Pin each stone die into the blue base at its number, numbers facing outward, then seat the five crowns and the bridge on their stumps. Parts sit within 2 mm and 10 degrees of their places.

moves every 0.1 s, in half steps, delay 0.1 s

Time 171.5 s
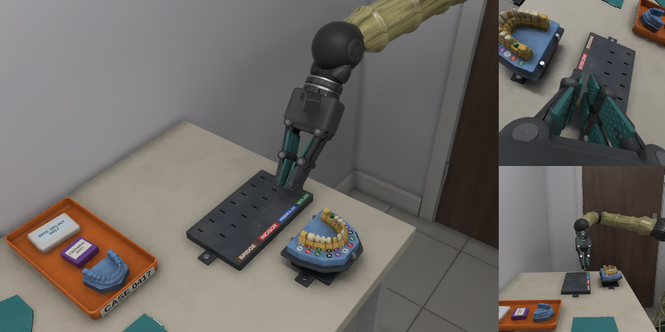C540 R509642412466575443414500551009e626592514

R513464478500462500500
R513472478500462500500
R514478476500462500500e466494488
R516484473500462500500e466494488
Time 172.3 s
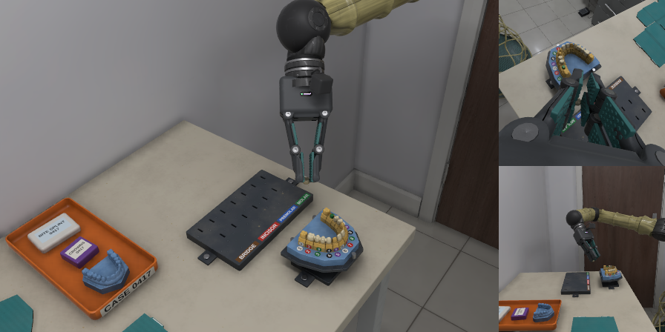C540 R516633402503574433400500495009e611586508

R519500470500464500500
R519498470500462500500
R519498468500462500500
R519500468500462500500
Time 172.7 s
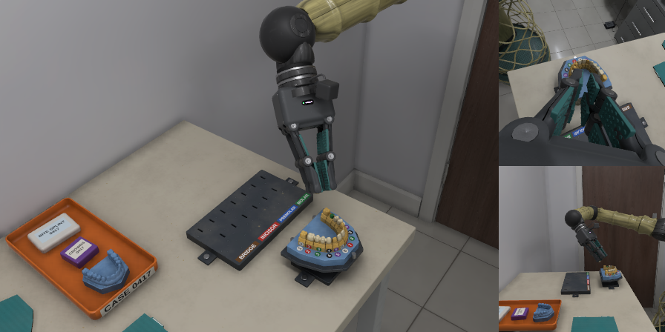C540 R520632395522574437406500467009e602583503

R519500470500464500500
R516502475500466500500
R512508482500476500500
R507516488499488498500
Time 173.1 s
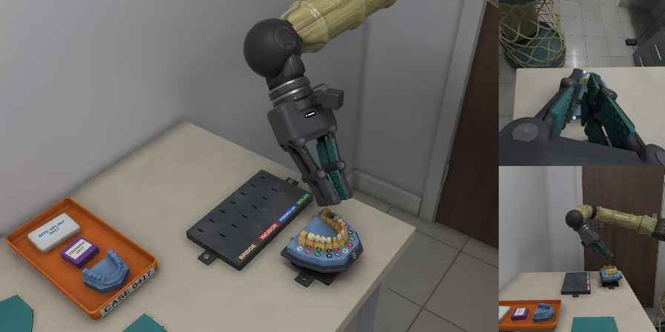C540 R524633390538574444417500444009e593581498

hold
R501504498500498500500
hold
hold
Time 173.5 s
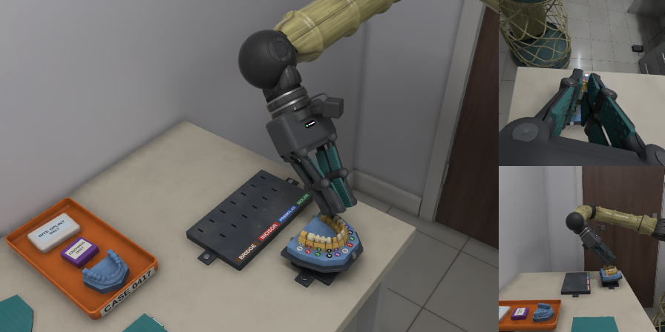C540 R524635389540574446420500440009e592581497

R502502501e501506502
R502506501e503510505
R502508501
R502508499
